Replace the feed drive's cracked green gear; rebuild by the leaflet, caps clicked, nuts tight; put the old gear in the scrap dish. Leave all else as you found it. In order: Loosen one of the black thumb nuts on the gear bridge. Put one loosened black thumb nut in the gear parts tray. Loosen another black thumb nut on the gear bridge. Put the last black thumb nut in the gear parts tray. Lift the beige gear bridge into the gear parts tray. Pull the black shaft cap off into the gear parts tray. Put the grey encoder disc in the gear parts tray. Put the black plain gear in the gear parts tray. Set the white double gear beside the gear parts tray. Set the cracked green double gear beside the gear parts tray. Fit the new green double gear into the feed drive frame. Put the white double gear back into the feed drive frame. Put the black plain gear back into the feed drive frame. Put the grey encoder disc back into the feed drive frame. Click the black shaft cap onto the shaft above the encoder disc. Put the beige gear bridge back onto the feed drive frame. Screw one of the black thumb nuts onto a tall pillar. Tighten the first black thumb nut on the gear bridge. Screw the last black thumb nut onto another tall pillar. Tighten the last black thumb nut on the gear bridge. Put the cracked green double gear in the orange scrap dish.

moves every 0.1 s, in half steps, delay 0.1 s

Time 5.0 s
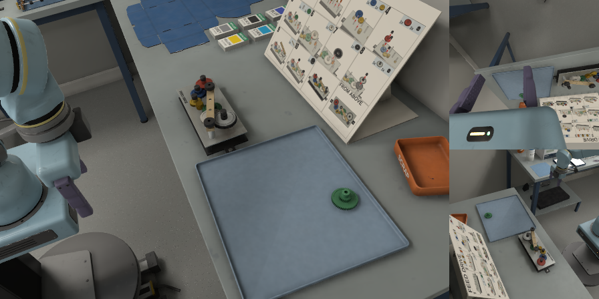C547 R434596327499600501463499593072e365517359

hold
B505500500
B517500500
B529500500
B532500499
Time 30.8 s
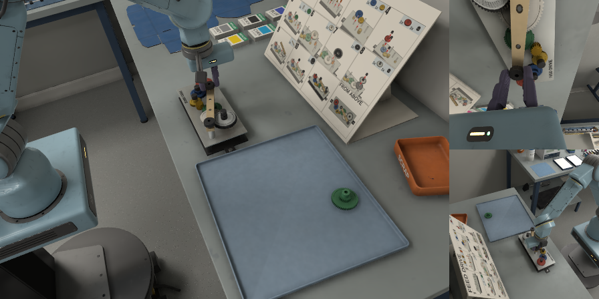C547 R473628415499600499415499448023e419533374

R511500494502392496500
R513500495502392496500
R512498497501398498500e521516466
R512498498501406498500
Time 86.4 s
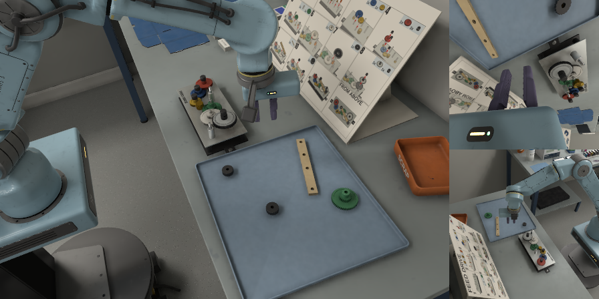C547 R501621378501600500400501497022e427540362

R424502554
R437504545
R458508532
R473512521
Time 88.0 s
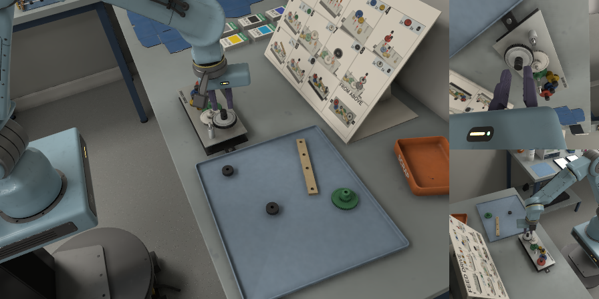C547 R481627392500600500400500497022e417532369

R502516501500500500485
R504508500
R507502499
hold
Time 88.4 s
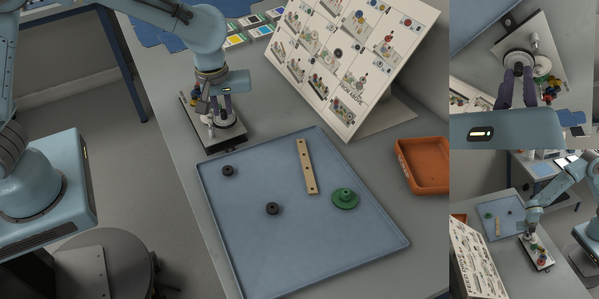C547 R482629393500600500400500497014e419533369

hold
hold
hold
hold
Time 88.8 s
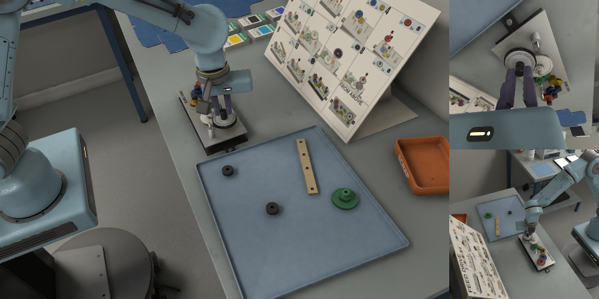C547 R482629393499600500400499497013e419533369

R501498498
R501494498
R501490498
R501486498
R501480498
R501472498
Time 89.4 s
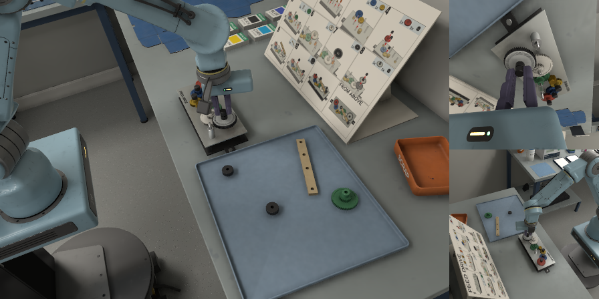C547 R482628392499600500400499497013e419533369

R500472500
R500476500
R501466498
R504458491
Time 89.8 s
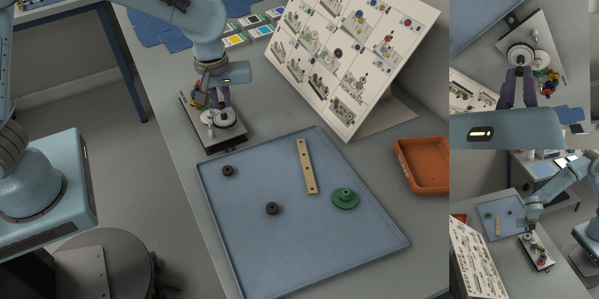C547 R482622392500600500400500497013e415531369

R512470472
R522488455
R533500434
R537506425
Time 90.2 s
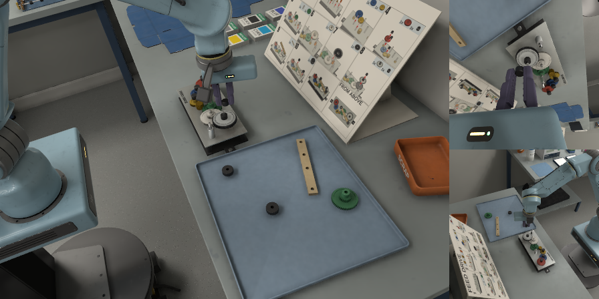C547 R487618383500600500400500497013e416531365

R532520431
R524534449
R515550471e527522477
R506564485
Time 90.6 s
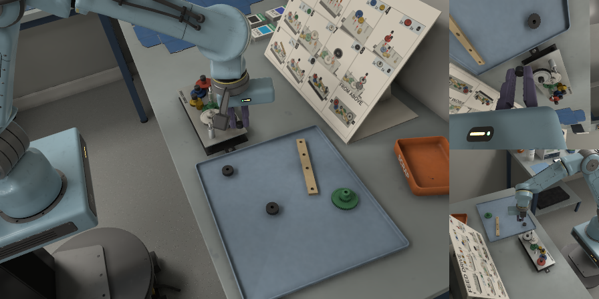C547 R492624372499600500400499497013e422536359

R502574496
R500576500
R500568500
R500554500
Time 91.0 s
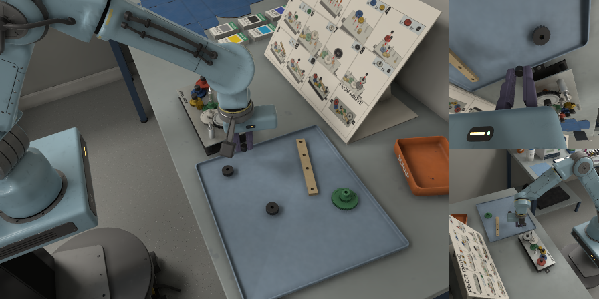C547 R492640371499600500400499497013e428541358

R502536501
R499524502
hold
R500504500
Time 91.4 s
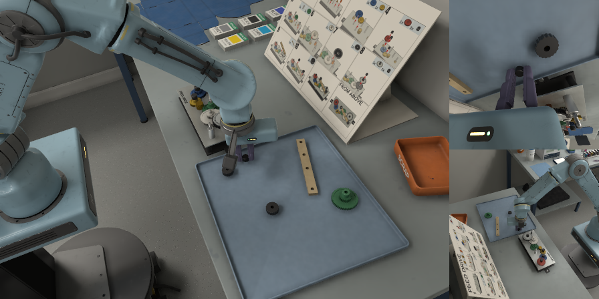C547 R492645371500600500400500497013e431543358

hold
hold
R496502500500500500510
R494500499500500500508
hold
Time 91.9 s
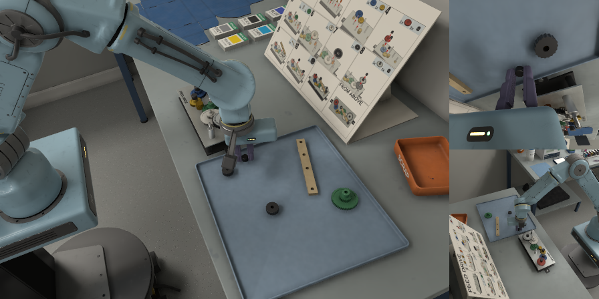C547 R492645371500600500400500497021e430543358

hold
R500498500
R500496500
R500490500
R500480500
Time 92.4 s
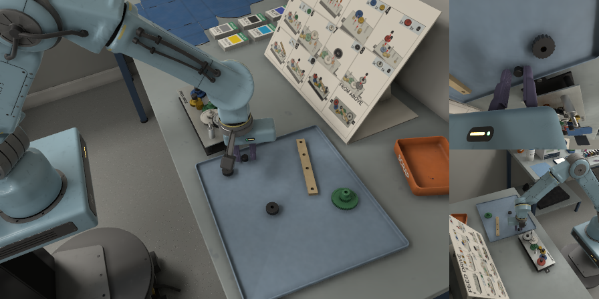C547 R491645371499600500400499497022e430543358

R500462500
R500444500
R500434500
R500432500
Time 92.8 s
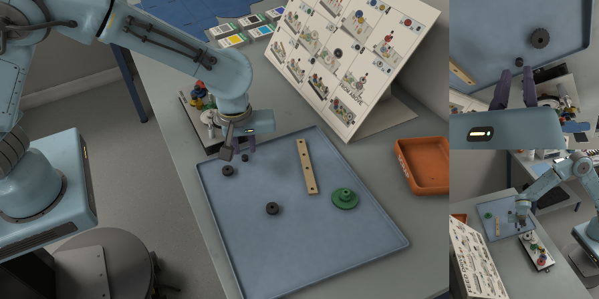C547 R491637371500600500400500497022e426540358

R499436502
R495446507
R489466519
R483482534
